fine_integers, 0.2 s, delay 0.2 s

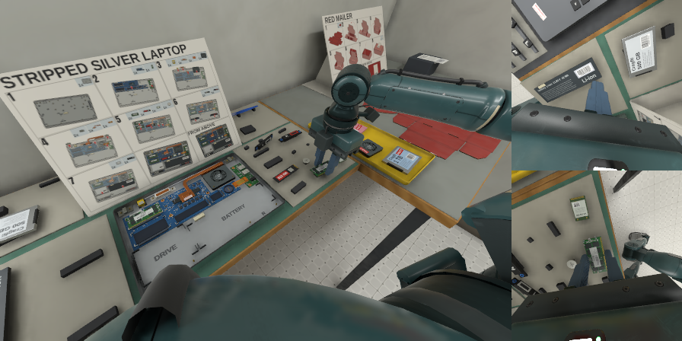R 398 -322 34, 0 0 -100, -98 -22 0, 29. L 368 369 110, -1 0 -100, 92 -38 -1, 0. Base. Head -20 46. Camera 105 -27 402, 66 -24 -72, -34 -94 0
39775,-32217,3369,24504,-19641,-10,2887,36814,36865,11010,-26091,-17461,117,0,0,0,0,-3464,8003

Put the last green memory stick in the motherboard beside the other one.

39289,-24520,5883,24691,-19449,4,1800,36790,36854,11014,-26092,-17462,115,38,-2,-5,1,-3464,8000
